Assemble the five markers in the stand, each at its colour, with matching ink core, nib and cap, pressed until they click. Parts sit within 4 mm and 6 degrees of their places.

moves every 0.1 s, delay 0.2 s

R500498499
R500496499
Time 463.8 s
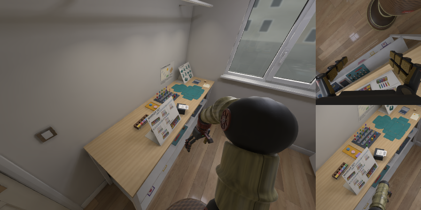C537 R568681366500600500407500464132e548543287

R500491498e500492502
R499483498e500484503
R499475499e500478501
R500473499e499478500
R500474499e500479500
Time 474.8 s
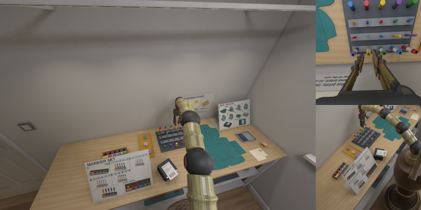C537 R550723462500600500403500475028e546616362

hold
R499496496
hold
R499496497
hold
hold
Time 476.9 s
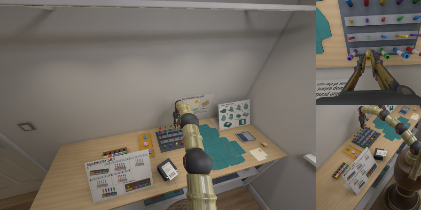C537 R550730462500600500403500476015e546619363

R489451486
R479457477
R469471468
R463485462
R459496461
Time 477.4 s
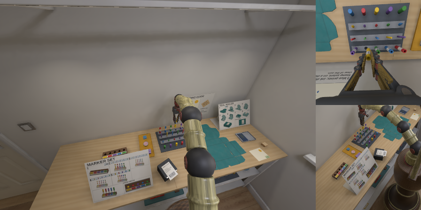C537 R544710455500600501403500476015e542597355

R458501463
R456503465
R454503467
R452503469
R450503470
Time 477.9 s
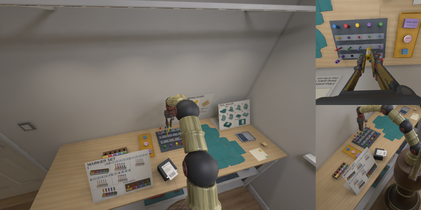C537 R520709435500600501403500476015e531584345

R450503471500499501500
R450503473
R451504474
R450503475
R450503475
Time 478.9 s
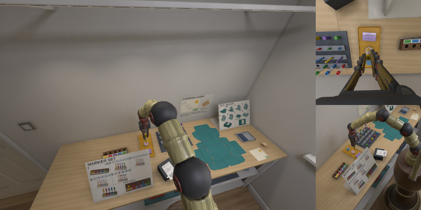C537 R469715409501600501403501474015e504580333

R450503478
R450502479500499501500
R450504479
R449503479
R449503480
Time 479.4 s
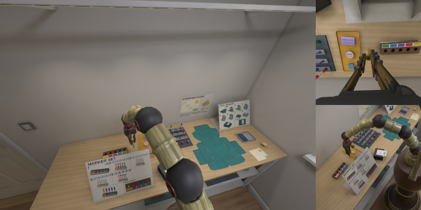C537 R439718396501600501404501473015e489584328

R449502483
R448503487
R447503492500499501500
R446503496
R447503497
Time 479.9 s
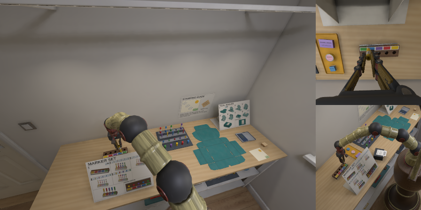C537 R413720389501600501404501473015e474595325

R452502497
R460501497
R473500498
R484499498
R494498499
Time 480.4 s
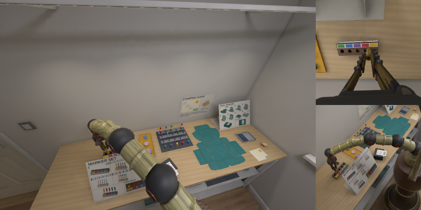C537 R388722387501600500404501472015e463612324

hold
R502498499500500501500
hold
R502499499
R502501500
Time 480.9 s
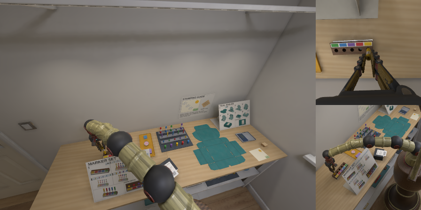C537 R384722387500600501404500472015e462614324

R503504501
R503505501
R503505500
R502504499
R502504498
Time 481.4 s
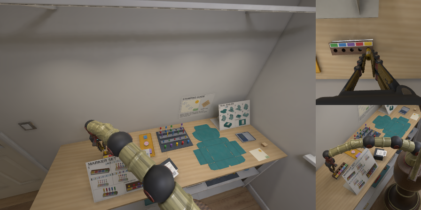C537 R385725388500600500404500472015e461616325

hold
hold
hold
R502498499
hold
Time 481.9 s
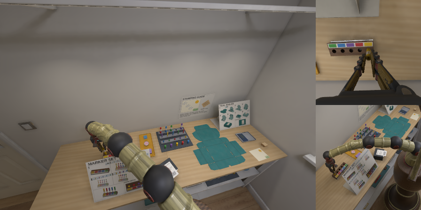C537 R385727388500600501404500472015e461616325

hold
R503497500
R504497500
hold
hold
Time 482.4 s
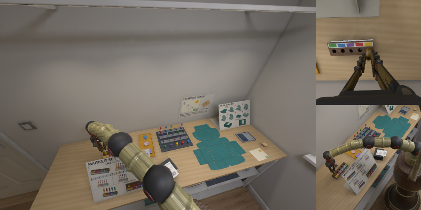C537 R385727388499600500404499472015e462616325

hold
R503503499
R503508499
R503512499
R502511499500500499513
R502508499
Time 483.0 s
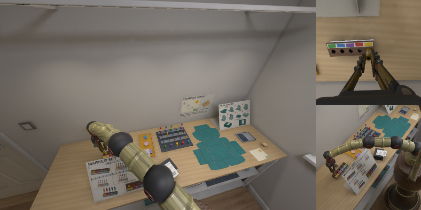C537 R385729388499600500404499473015e461618326

R502503499
hold
hold
hold
hold
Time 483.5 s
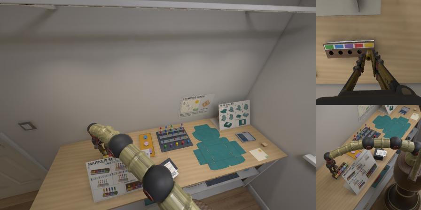C537 R385733388500600500404500473029e461621326

hold
hold
hold
R502490499
R502482499
R502471499
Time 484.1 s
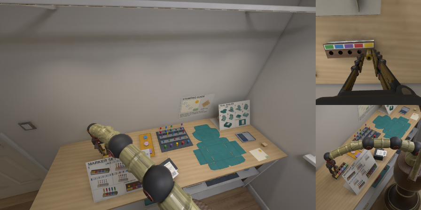C537 R385732388500600500404500473029e461620325

R505466499
R513469505
R524479510
R538489517
R547494523500500500500
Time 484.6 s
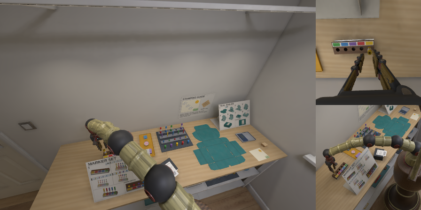C537 R389719390500600501404500472029e465609326

R552499525
R551500524
R551501523
R551500524
R552501525
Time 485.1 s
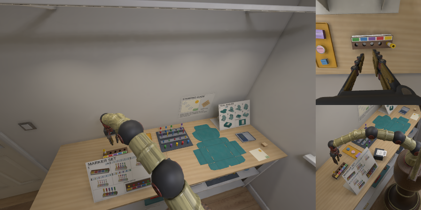C537 R415719403499600500404499472029e478600332

R552501525500501500500
R551501524
R551501524
R551500524
R551500525501501499500
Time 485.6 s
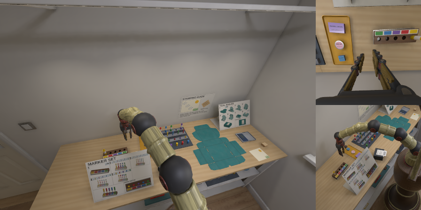C537 R442720417499600500404499473029e491597339

R552501525
R552501524
R551501524
R551501524500501500500
R551501525
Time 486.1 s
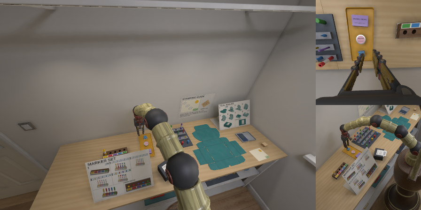C537 R468722431499600501403499474029e505597346

R551501525
R551501524
R551501524
R546501521
R539500518
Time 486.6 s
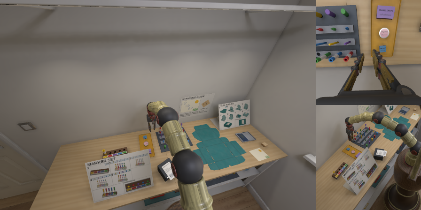C537 R492723443499600500403499475029e518603354

R527499512
R516499506
R507499502
hold
hold
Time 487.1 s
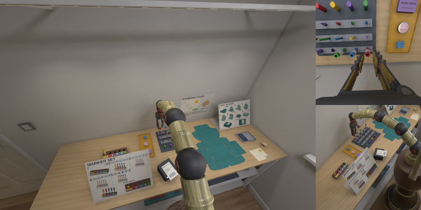C537 R507724451499600500403499475029e524607357

hold
hold
R499498498
R498498498
R498498498
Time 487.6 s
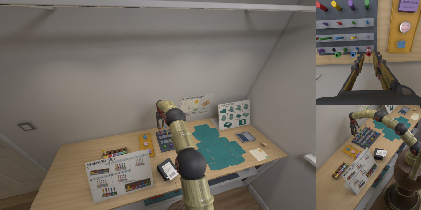C537 R507724451499600500403499475029e524607357

hold
hold
R500498498500501500500
R500499498
R501504498
R501511499
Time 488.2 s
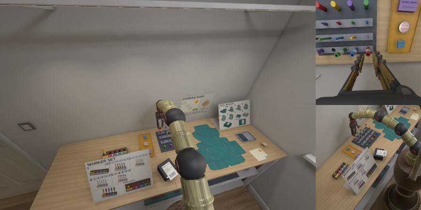C537 R507724451499600500403499476029e524606357

R501516499
R500517499500500500472
R500511499
R500504498
R500500498
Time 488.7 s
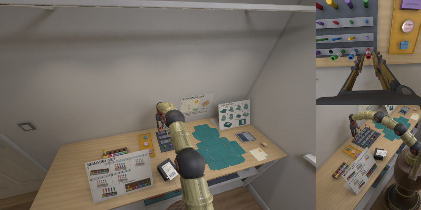C537 R507732451499600500403499476029e524612358

hold
hold
hold
hold
hold
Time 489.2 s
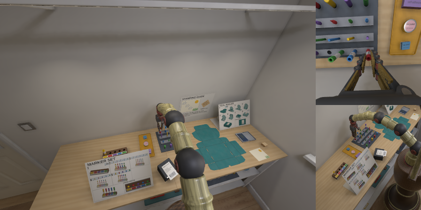C537 R507732451499600500403499476016e524612359

R500491498
R500483498
R500472499
R499466497
R494468495
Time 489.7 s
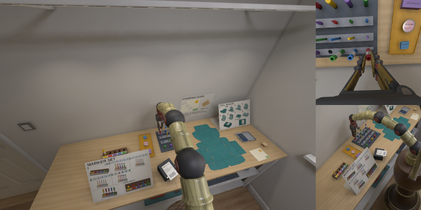C537 R507728450499600500403500476015e524608357

R486476491
R473485484
R461491478
R454497474
R452500473
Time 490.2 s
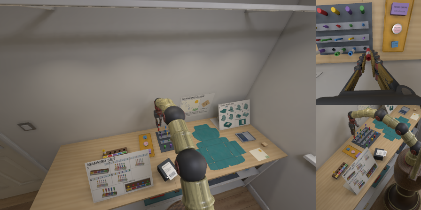C537 R498716446499600500403499476015e519598352

R452501474
R454501474
R454501474500499501500
R454501474
R454501474
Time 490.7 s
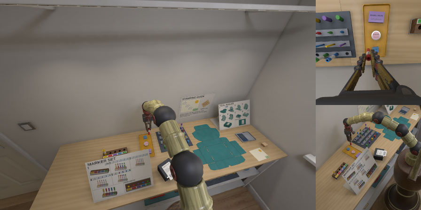C537 R474717433500600501403500476015e506595345

R454501474
R454501474500499501500
R455501474
R455501475
R455501475499499501500
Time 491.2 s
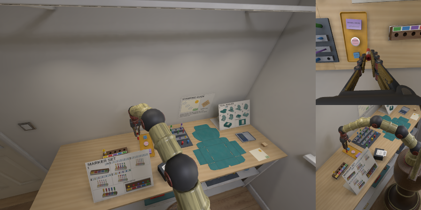C537 R448719419500600501403500474015e493595339

R454501474
R454502474
R454501474
R455501474500499501500
R455500475
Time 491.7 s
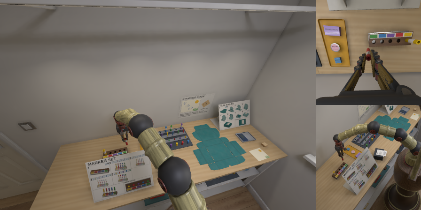C537 R421721404500600500404500473015e481599333

R456501475
R460501477
R467500481
R478499487
R488499491
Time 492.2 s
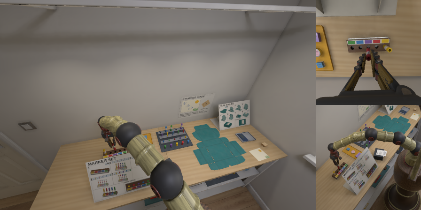C537 R400722393500600500404500472015e469606327

R496498496
hold
hold
R501498499
hold
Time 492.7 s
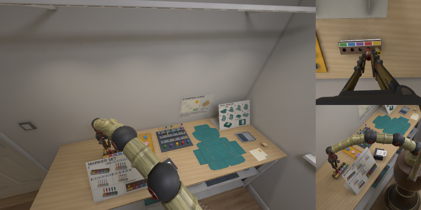C537 R395722390499600500404499472015e467607326

R502498499
hold
hold
hold
R502501499
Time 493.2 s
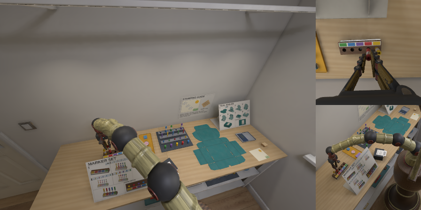C537 R395722390499600500404499472015e467607326

R502504499
R502505499501500500500
R501504499
R501504499
R502504499
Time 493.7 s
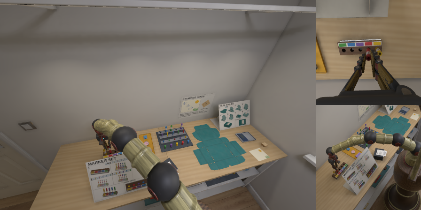C537 R395725390499600501404499472015e467608326

R502502499
hold
R502498500
hold
R502498499
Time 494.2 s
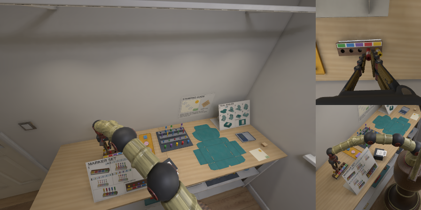C537 R395727390499600500404499472015e467609326

R502503499
R502508499
R502511500
R502511500500500500513
R502507499
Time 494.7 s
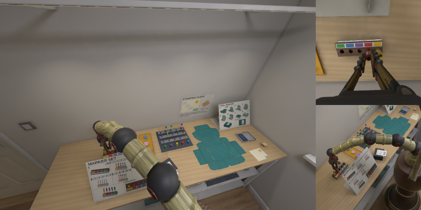C537 R395730391499600501404499472015e466611327

R502503499
hold
hold
hold
hold
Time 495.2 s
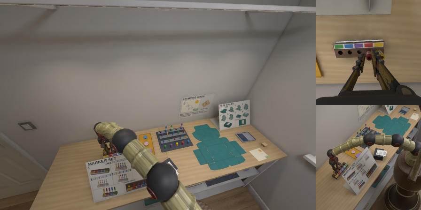C537 R395733391499600500404499472028e466613327

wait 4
R502497499
hold
hold
R502498499
hold
R502497499
R502490499
R502482499
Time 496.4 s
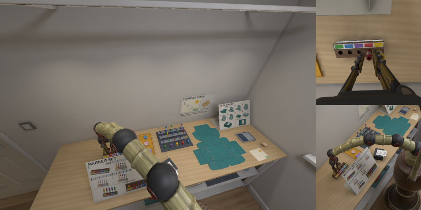C537 R395733391499600500404499472028e466613327

R502472499
R504467499
R512469504
R525479509
R539489516
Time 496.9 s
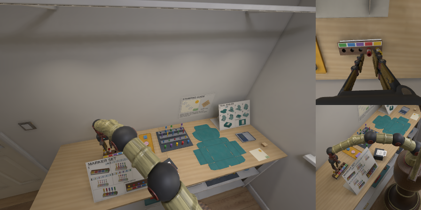C537 R396721391498600501404499472028e469604326

R549494521
R553497522
R553499521
R552500521
R553500520500500499500
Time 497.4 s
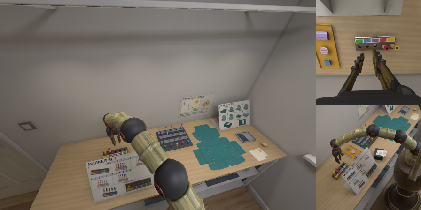C537 R418717401498600500404498472028e482595330

R553500521
R553500522
R553501521
R553500521
R553500521500501499500
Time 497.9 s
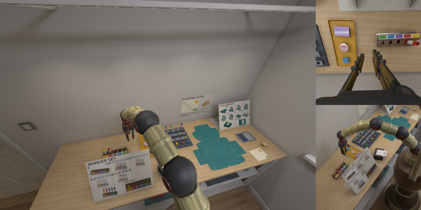C537 R448719414498600500404499473028e495591337

R552499522
R552500522
R553501522
R553501521
R553500521
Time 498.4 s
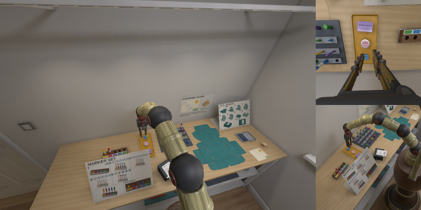C537 R473720425499600500404499473028e509591343

R553500521501501500500
R553500521
R553500521
R552500522
R552501521500501499500
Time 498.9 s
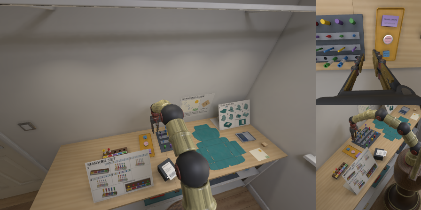C537 R500721437498600500403498474028e523594349

R552501521
R552500521
R552500521
R551501520
R551500521
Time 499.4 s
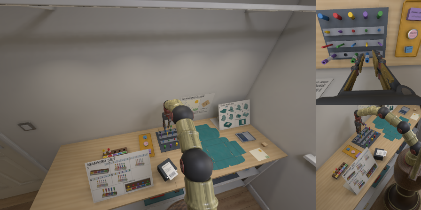C537 R530722450499600500403499475028e537603356

R551501520501501499500
R550500520
R545500517
R538499515
R526499510
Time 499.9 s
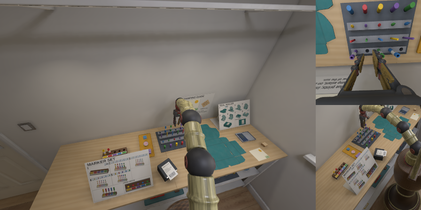C537 R557723462499600500403499476028e550617362

R516499505
R506498501
hold
hold
hold
